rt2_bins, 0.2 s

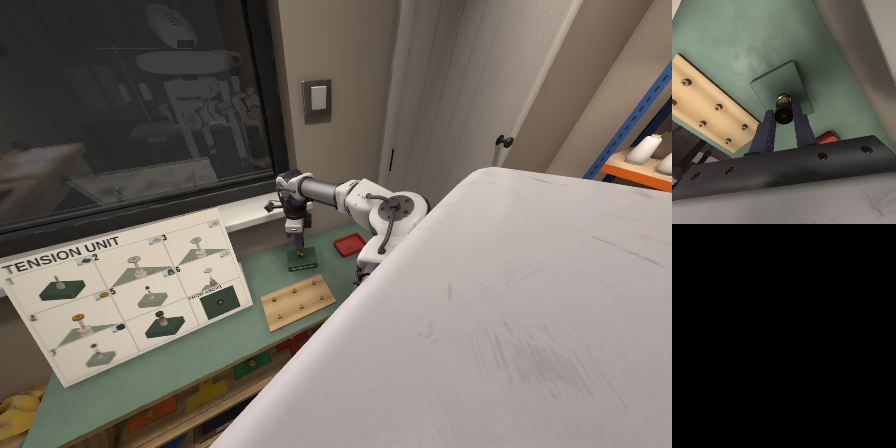R 669 -404 91, 0 0 -100, 64 -77 0, 24. Base. Camera 225 -66 609, 50 -60 -62, -76 -64 0

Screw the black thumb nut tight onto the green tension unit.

0 128 128 128 128 128 57 227 128 128 128
